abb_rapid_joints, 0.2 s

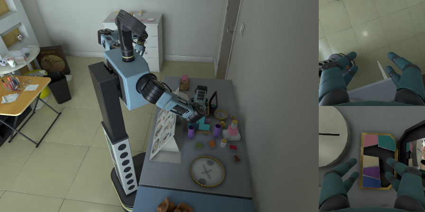R joints 46 21 -68 73 -127 57 -99, 540 -32 841, 24 33 -91, 82 -58 1, 64, tips 19 -40 131, 19 40 131, -19 40 131, -19 -40 131. L joints 85 95 -94 99 -106 92 38, 340 580 1022, -18 27 -94, 84 54 -1, 67, tips 19 42 131, 19 -42 131, -19 -41 131, -19 42 131. Torso joints 797. Base. Camera -294 -975 1926, 35 66 -66, 87 -49 -3
T_ROB_R: MoveAbsJ [45.8,21.1,-68.1,73.4,-127.0,57.2,-98.5], vmax, fine, tool0;
T_ROB_R: g_MoveTo 64.0;
T_ROB_R: Set_thumb [18.6,-40.3,131.0];
T_ROB_R: Set_index [18.6,39.9,130.9];
T_ROB_R: Set_middle [-18.6,39.6,130.7];
T_ROB_R: Set_ring [-18.6,-40.0,131.1];
T_ROB_L: MoveAbsJ [84.9,94.6,-94.4,98.7,-106.1,92.4,37.7], vmax, fine, tool0;
T_ROB_L: g_MoveTo 67.3;
T_ROB_L: Set_thumb [18.6,41.9,131.0];
T_ROB_L: Set_index [18.6,-41.6,130.8];
T_ROB_L: Set_middle [-18.6,-41.3,130.8];
T_ROB_L: Set_ring [-18.6,41.5,130.8];
Set_torso [796.7];
Set_base [0.0,0.0,0.0];

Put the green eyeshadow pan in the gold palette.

T_ROB_R: MoveAbsJ [49.1,24.8,-66.4,81.2,-124.5,63.7,-96.4], vmax, fine, tool0;
T_ROB_R: g_MoveTo 64.3;
T_ROB_R: Set_thumb [18.6,-40.5,131.0];
T_ROB_R: Set_index [18.6,40.3,130.9];
T_ROB_R: Set_middle [-18.6,39.1,130.5];
T_ROB_R: Set_ring [-18.6,-40.4,131.1];
T_ROB_L: g_MoveTo 67.2;
T_ROB_L: Set_thumb [18.6,42.1,131.0];
T_ROB_L: Set_index [18.6,-41.9,130.8];
T_ROB_L: Set_middle [-18.6,-41.6,130.8];
T_ROB_L: Set_ring [-18.6,41.1,130.9];
Set_base [0.1,0.0,0.0];
